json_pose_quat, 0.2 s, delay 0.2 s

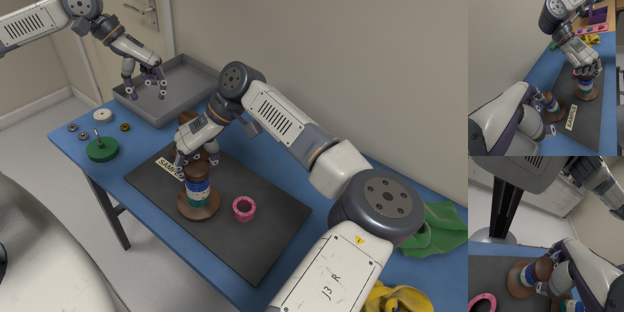R 413 92 154, -1 -2 -100, -86 51 0, 34, tips 14 13 124, 19 79 126, 6 45 63, -10 43 56, -22 41 51. L 460 294 232, -17 -17 -97, -71 70 0, 30, tips 15 -16 124, 15 -78 125, 6 -44 74, -10 -40 66, -21 -39 59. Camera 119 -219 675, 54 39 -74, 63 -78 5
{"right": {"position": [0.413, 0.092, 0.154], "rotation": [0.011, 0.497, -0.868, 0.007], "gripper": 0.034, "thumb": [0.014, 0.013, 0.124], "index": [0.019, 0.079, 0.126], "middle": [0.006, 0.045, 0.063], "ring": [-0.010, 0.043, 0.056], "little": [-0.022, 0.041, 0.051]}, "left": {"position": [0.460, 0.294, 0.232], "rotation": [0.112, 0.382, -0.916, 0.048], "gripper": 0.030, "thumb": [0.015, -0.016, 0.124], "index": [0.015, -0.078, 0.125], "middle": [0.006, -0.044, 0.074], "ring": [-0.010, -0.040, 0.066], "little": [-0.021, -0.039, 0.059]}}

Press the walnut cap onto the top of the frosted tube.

{"right": {"position": [0.414, 0.092, 0.155], "rotation": [0.010, 0.498, -0.867, 0.007], "gripper": 0.052, "thumb": [0.015, -0.001, 0.124], "index": [0.017, 0.095, 0.126], "middle": [0.006, 0.044, 0.068], "ring": [-0.010, 0.042, 0.058], "little": [-0.022, 0.040, 0.055]}}
